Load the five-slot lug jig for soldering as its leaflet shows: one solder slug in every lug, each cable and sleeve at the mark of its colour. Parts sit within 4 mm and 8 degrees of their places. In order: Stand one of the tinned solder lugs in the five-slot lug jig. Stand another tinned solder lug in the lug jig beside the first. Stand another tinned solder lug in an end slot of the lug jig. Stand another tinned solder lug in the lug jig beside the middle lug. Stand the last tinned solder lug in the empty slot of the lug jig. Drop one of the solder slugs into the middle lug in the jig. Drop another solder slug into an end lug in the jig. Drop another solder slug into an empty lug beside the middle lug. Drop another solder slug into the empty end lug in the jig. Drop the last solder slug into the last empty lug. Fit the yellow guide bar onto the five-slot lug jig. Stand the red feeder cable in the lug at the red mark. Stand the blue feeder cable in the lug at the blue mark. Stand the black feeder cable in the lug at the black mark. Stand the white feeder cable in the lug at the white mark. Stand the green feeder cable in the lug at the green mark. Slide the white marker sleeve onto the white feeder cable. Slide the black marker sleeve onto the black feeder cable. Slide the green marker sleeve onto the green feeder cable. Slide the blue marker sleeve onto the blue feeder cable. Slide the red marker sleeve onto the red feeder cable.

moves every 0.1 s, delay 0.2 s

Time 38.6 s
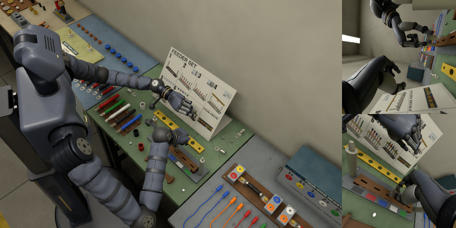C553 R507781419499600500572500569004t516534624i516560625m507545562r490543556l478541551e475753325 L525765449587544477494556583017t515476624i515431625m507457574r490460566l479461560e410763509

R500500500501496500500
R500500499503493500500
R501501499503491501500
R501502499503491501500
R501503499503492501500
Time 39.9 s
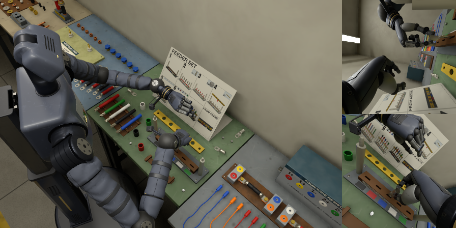C553 R507782418497600506558497581004t516534624i516560625m507545562r490543556l478541551e474750319 L525765449587544477494556583017t515476624i515431625m507457574r490460566l479461560e410763509

R499501500
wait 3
R501500500501499501500
R501500500501498502500
R501501499
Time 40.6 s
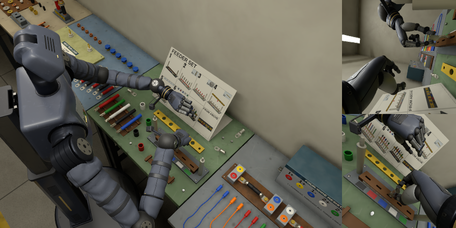C553 R507783418497600506558497581004t516534624i516560625m507545562r490543556l478541551e474750319 L525765449587544477494556583017t515476624i515431625m507457574r490460566l479461560e410763509

R500503500
R500504500t500509497i501490497
R500504500
R500503500
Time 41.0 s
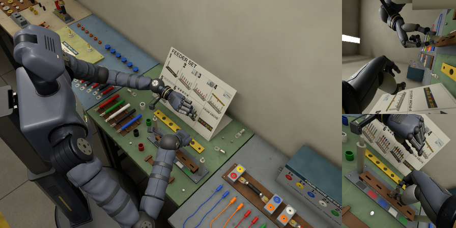C553 R508784418495600506557498582004t516534624i516560625m507545562r490543556l478541551e474750319 L525765449587544477494556583017t515476624i515431625m507457574r490460566l479461560e410763509

hold
hold
hold
R500503500
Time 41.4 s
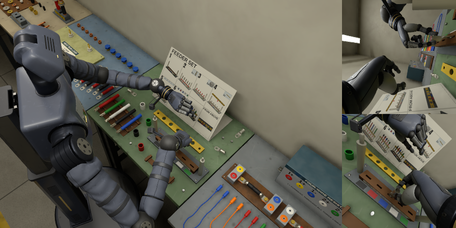C553 R508785418495600506557498582004t516534624i516560625m507545562r490543556l478541551e474750319 L525765449587544477494556583017t515476624i515431625m507457574r490460566l479461560e410763509

R500507500
R499509500
R499509500
R500507500
